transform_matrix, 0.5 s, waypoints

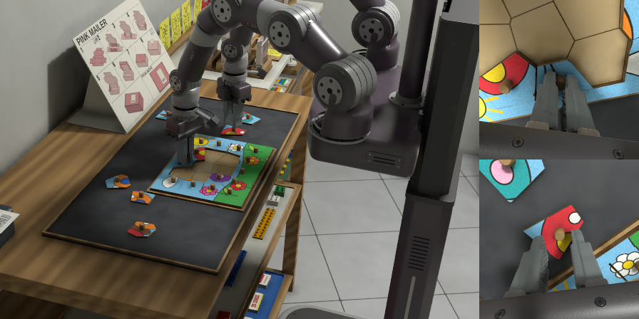R 425 -199 47, -1 0 -100, -86 51 1, 28. L 482 21 35, 1 0 -100, 40 92 0, 10. Base. Camera -156 1605 1041, 25 -82 -51, -95 -32 4
right matrix: -0.506 -0.862 -0.008 0.425 -0.862 0.506 0.005 -0.199 0.000 0.009 -1.000 0.047; gripper: 0.028
left matrix: -0.917 0.398 0.006 0.482 0.398 0.917 0.000 0.021 -0.005 0.002 -1.000 0.035; gripper: 0.010
base: 0.000 0.000 0.000

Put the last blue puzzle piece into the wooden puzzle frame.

right matrix: -0.506 -0.863 -0.006 0.425 -0.863 0.506 0.004 -0.199 -0.001 0.007 -1.000 0.029
left matrix: -0.917 0.398 0.008 0.485 0.398 0.917 0.000 0.017 -0.007 0.003 -1.000 0.033; gripper: 0.000
